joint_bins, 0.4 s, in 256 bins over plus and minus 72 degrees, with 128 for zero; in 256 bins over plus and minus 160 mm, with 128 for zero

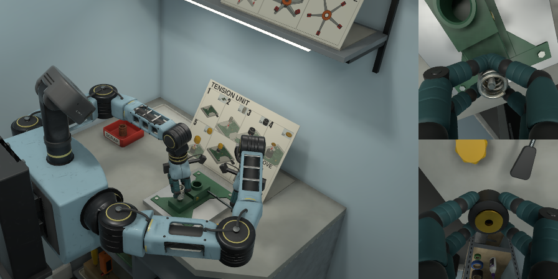R joints 89 54 -78 98 -89 101 -155, 492 -259 931, 0 0 -100, 95 32 0, 20, tips 20 -17 130, 19 19 130, -19 19 130, -19 -18 130. L joints 91 14 -90 96 87 -88 149, 430 -30 867, 6 -2 -100, -39 -92 0, 0, tips 20 3 125, 19 -2 125, -19 -8 128, -19 13 130. Torso joints 600. Base. Camera -365 -979 1954, 57 59 -58, 75 -66 6

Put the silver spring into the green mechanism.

128 128 128 128 128 128 128 11 128 128 128 128 128 128 128 128 128 128 128 128 128 128 126 128 128 130 128 38 128 152 138 128 95 145 128 95 148 128 162 148 127 128 128 128
